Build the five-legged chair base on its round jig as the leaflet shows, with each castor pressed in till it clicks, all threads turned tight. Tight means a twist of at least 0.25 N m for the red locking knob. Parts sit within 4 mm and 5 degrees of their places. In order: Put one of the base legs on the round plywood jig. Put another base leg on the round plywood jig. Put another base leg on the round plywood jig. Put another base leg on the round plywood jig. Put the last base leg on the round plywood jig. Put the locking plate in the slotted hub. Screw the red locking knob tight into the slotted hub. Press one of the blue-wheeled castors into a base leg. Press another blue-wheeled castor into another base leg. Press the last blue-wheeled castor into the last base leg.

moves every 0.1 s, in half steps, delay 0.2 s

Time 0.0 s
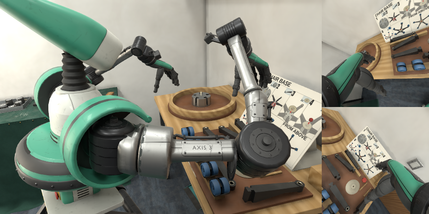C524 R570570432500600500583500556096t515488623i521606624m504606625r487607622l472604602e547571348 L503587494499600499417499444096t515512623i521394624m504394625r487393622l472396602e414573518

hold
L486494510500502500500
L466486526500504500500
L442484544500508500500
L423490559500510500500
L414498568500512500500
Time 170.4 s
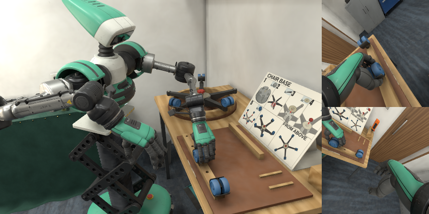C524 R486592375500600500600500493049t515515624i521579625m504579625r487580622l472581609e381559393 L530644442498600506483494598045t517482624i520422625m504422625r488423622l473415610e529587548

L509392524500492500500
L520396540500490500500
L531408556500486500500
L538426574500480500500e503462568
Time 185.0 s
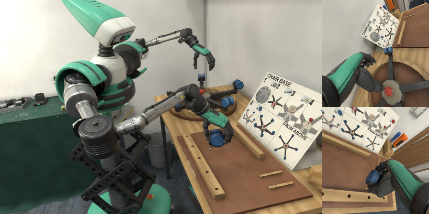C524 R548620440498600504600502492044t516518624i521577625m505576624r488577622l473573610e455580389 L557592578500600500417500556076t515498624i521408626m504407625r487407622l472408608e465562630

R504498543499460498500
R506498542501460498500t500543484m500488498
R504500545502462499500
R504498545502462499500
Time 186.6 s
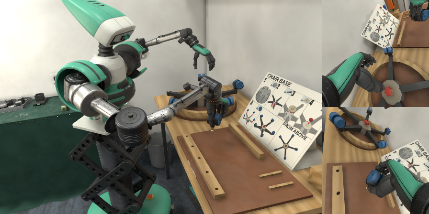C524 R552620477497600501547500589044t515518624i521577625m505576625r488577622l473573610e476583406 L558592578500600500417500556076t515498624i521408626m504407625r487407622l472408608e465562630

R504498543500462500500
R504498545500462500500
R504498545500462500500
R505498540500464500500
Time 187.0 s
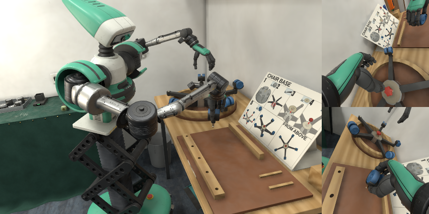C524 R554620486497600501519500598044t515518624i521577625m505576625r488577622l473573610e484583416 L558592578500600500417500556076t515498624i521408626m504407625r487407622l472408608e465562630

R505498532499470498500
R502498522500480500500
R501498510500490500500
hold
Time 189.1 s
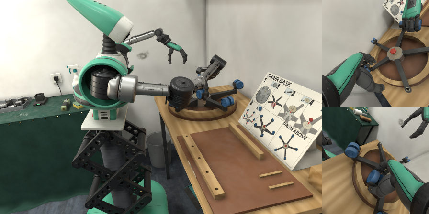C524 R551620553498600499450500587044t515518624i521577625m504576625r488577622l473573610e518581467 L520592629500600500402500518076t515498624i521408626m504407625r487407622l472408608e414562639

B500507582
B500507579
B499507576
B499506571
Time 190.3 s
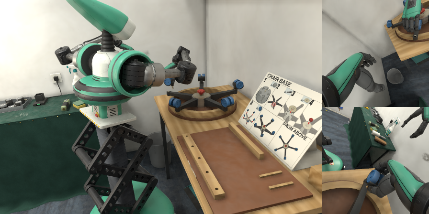C524 R507620619499600498411500545044t515518624i521577625m504576625r488577622l473573610e528581530 L440592666500600500408500461076t515498624i521408626m504407625r487407622l472408608e346562616

hold
hold
hold
hold
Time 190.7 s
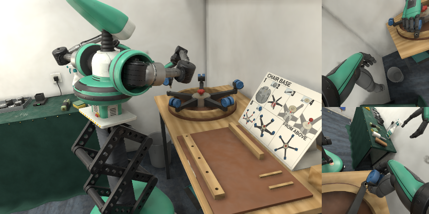C524 R505620621499600498410500543044t515518624i521577625m504576625r488577622l473573610e527581532 L436592666500600500409500459076t515498624i521408626m504407625r487407622l472408608e343562615

R492508500500498500500
R485516500500496500500
R488516501
R494506502
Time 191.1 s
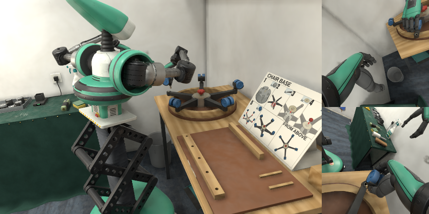C524 R504620621499600498409500542044t515518624i521577625m504576625r488577622l473573610e527582532 L436592666500600500409500459076t515498624i521408626m504407625r487407622l472408608e344562615

R498502501502500499500
hold
hold
hold
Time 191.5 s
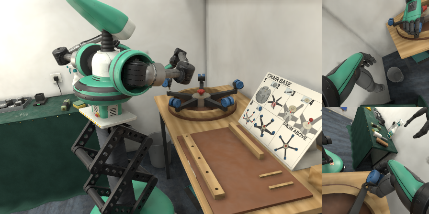C524 R503623621499600498409500541044t515518624i521577625m504576625r488577622l473573610e526583532 L436592666500600500409500459076t515498624i521408626m504407625r487407622l472408608e344562615

R498500501502500501500
R494504500505500503500t503543484
R492506500505500503500
R494508500505500503500
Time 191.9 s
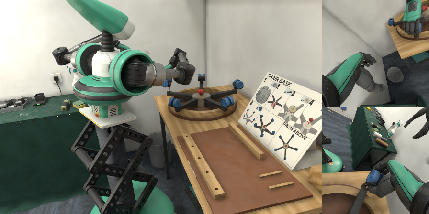C524 R502623621498600500409499541044t515518624i521577625m504576625r488577622l473573610e527584531 L436592666500600500409500459076t515498624i521408626m504407625r487407622l472408608e344562615

R496510501505500503500
R498514501
R498520501
R498522499
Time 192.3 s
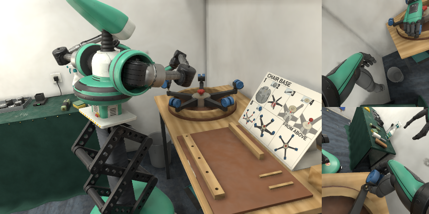C524 R501625622497600503409496541044t516518624i521577625m504576625r488577622l473573610e527586530 L436592666500600500409500459076t515498624i521408626m504407625r487407622l472408608e344562615

R499514498
R500504500
hold
hold
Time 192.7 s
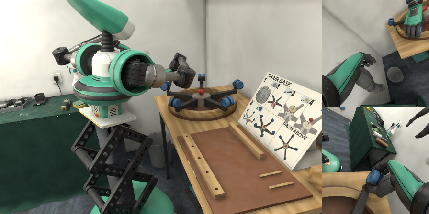C524 R501629622497600503409496541044t516518624i521577625m504576625r488577622l473573610e526588530 L436592666500600500409500459076t515498624i521408626m504407625r487407622l472408608e344562615

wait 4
R498498501
hold
hold
R500512500
R500524500
R499530498
R498532499
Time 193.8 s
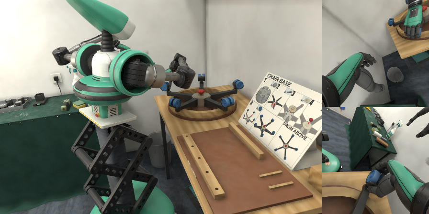C524 R501631622497600503409496541044t516517624i521577625m504576625r488577622l473573610e526588530 L436592666500600500409500459076t515498624i521408626m504407625r487407622l472408608e344562615

R499534498t504544484i499475494m500488497r500494499
R500530500
R500518500
R500508500
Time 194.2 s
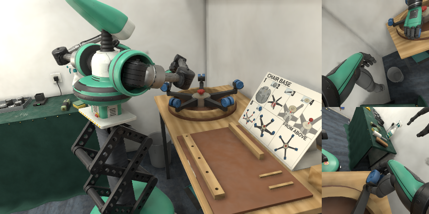C524 R501631622496600504409495541043t516517624i520575625m504575623r487576622l473573610e526589530 L436592665500600500409500459076t515498624i521408626m504407625r487407622l472408608e344562615

R501500502498502499500
R501494504
R504490505499506498500
R502488508
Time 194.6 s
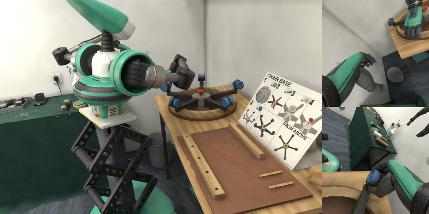C524 R501631622496600503409495541044t516517624i520576625m504575624r487576622l473573610e526589530 L437592666500600500409500459076t515498624i521408626m504407625r487407622l472408608e344562615

R502488506500504500500
hold
Rt503545483r501494499
hold
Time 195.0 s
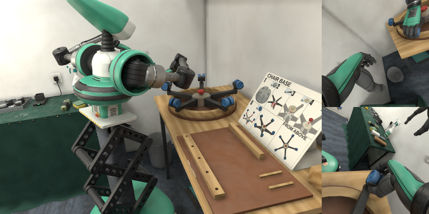C524 R502630623496600504410495544044t516516624i520576625m504575624r487576622l473573610e526588531 L437592666500600500409500459076t515498624i521408626m504407625r487407622l472408608e344562615

R498496499t502535490i500482496m500491498r501495499
R498500499t500512498i500494499m500497499r500499500
R498506501t500499500i500501500m500501500r500501500l500501500
Rt500499500i500501500r500502500l500502500
R500502500t500499500i500502500m500502500r500502500l500503500
Rt500499500i500502500m500503500r500503500l500503500
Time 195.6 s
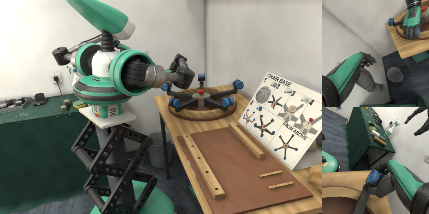C524 R502631623496600504410495544047t516514625i520577625m504575624r487577622l473573610e525589531 L436592666500600500409500459076t515498624i521408626m504407625r487407622l472408608e344562615

Rt500495499i500506500m500506500r500505500l500507500
Rt500491499i501510500m500512501r500510500l500512500
Rt499488500i501514500m500515501r500514500l500515498
Ri501510500r500510500l500511498
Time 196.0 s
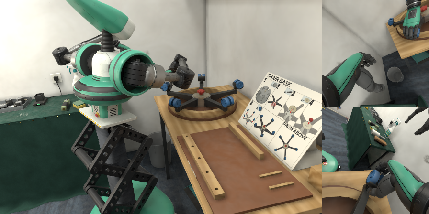C524 R502631623496600503410495544056t516510624i520582625m504581624r487582622l473580610e525589531 L436592666500600500409500459076t515498624i521408626m504407625r487407622l472408608e344562615

Rt500496500i500504500m500504500r500504499l500506498
R499490498e506488498
R499466498t500501500i500499500m500499500
R501438498
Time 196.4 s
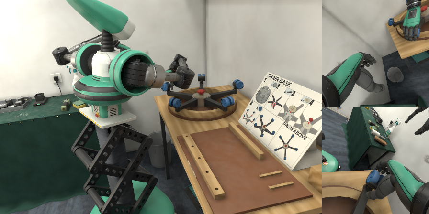C524 R502631623496600503410495544078t515500624i521593625m504593625r487593622l472593608e525589531 L436592666500600500409500459076t515498624i521408626m504407625r487407622l472408608e344562615

R499418496
R494410485
R483416463
R475428441499500498500
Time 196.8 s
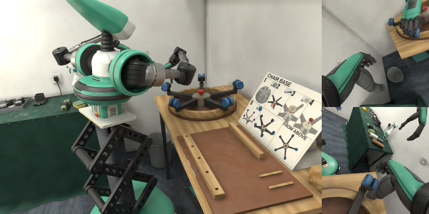C524 R501617623496600504410495544076t515501624i521593625m504592625r487593621l472594607e527583531 L436592666500600500409500459076t515498624i521408626m504407625r487407622l472408608e344562615

R466444426e539490447
R462456419e537494441
R461464415e532498445
R465466423e526498451
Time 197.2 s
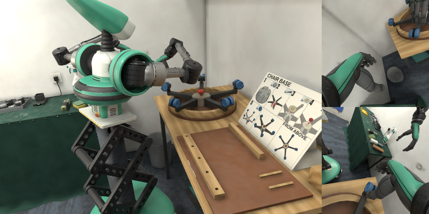C524 R495603610498600504410496544076t515501624i521593625m504592625r487593621l472594607e534580523 L436592666500600500409500459076t515498624i521408626m504407625r487407622l472408608e344562615

R472472437
R479478456
R490490478
hold
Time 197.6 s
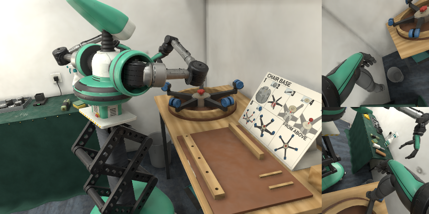C524 R489597596497600504410496544076t515501624i521593625m504592625r487593621l472594607e539579513 L436592666500600500409500459076t515498624i521408626m504407625r487407622l472408608e344562615

R500500500
hold
hold
hold
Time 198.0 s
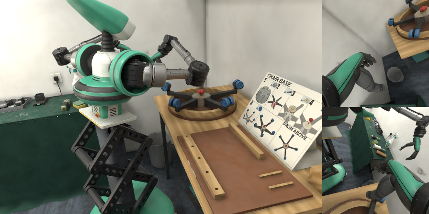C524 R488596594497600503410496544076t515501624i521593625m504592625r487593621l472594607e540579511 L436592666500600500409500459076t515498624i521408626m504407625r487407622l472408608e344562615

R500500500
hold
hold
hold
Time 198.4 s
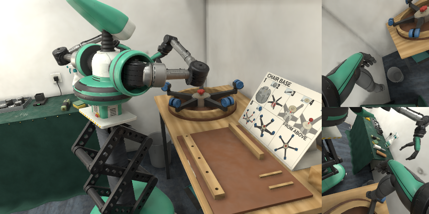C524 R488596594497600503410496544076t515501624i521593625m504592625r487593621l472594607e540579511 L436592666500600500409500459076t515498624i521408626m504407625r487407622l472408608e344562615

hold
hold
hold
hold
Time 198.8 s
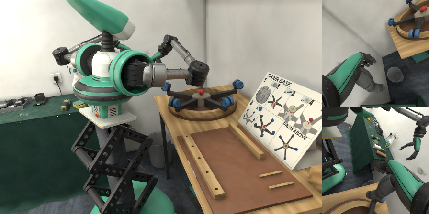C524 R488596594497600503410496544076t515501624i521593625m504592625r487593621l472594607e540579511 L436592666500600500409500459076t515498624i521408626m504407625r487407622l472408608e344562615

done
